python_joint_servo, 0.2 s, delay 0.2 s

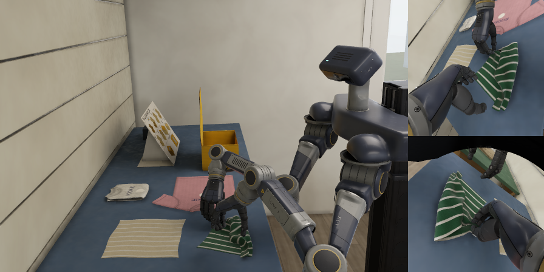R joints -46 64 78 92 -24 -115 -102, 482 -79 30, 1 5 -100, 25 97 5, 1, tips 15 43 122, 21 59 124, 4 59 124, -12 56 121, -28 58 109. L joints 49 65 -73 117 62 -81 18, 436 100 90, -1 0 -100, -76 65 0, 65, tips 15 -7 124, 21 -87 125, 4 -87 125, -13 -88 121, -28 -90 109. Torso joints 475. Base. Camera 487 1208 728, 2 -96 -29, -100 -1 -4
right.servo_j([-0.810, 1.122, 1.358, 1.606, -0.420, -2.012, -1.785])
right.gripper.move(0.001)
right.move_thumb(0.015, 0.043, 0.122)
right.move_index(0.021, 0.059, 0.124)
right.move_middle(0.004, 0.059, 0.124)
right.move_ring(-0.012, 0.056, 0.121)
right.move_little(-0.028, 0.058, 0.109)
left.servo_j([0.856, 1.137, -1.268, 2.041, 1.082, -1.407, 0.313])
left.gripper.move(0.065)
left.move_thumb(0.015, -0.007, 0.124)
left.move_index(0.021, -0.087, 0.125)
left.move_middle(0.004, -0.087, 0.125)
left.move_ring(-0.013, -0.088, 0.121)
left.move_little(-0.028, -0.090, 0.109)
torso.move(0.475)
base.move(0.000, 0.000, 0.000)

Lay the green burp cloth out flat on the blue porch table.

right.servo_j([-0.811, 1.122, 1.358, 1.608, -0.420, -2.014, -1.785])
right.gripper.move(0.000)
right.move_thumb(0.016, 0.048, 0.120)
right.move_index(0.020, 0.055, 0.123)
right.move_middle(0.004, 0.058, 0.124)
right.move_ring(-0.012, 0.057, 0.121)
left.servo_j([0.677, 1.069, -1.355, 1.887, 0.803, -1.339, 0.522])
left.gripper.move(0.071)
left.move_thumb(0.015, -0.004, 0.124)
left.move_index(0.021, -0.090, 0.125)
left.move_middle(0.004, -0.090, 0.125)
left.move_ring(-0.013, -0.090, 0.121)
left.move_little(-0.028, -0.092, 0.108)
